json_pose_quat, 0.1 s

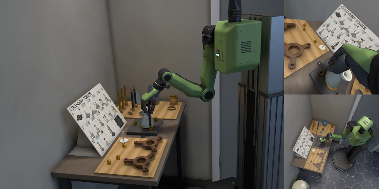R 454 -192 126, -2 0 -100, 99 -15 -2, 5, tips 16 41 125, 21 62 127, 4 59 127, -10 40 66. Base. Camera 894 1344 780, -24 -92 -32, -96 28 -8
{"arm": {"position": [0.454, -0.192, 0.126], "rotation": [0.008, -0.759, -0.651, 0.008], "gripper": 0.005, "thumb": [0.016, 0.041, 0.125], "index": [0.021, 0.062, 0.127], "middle": [0.004, 0.059, 0.127], "ring": [-0.010, 0.040, 0.066]}, "base": [0.000, 0.000, 0.000]}

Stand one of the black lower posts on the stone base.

{"arm": {"position": [0.454, -0.192, 0.115], "rotation": [0.010, -0.757, -0.653, 0.011], "gripper": 0.000, "thumb": [0.016, 0.055, 0.119], "index": [0.021, 0.056, 0.126], "middle": [0.005, 0.053, 0.125]}}
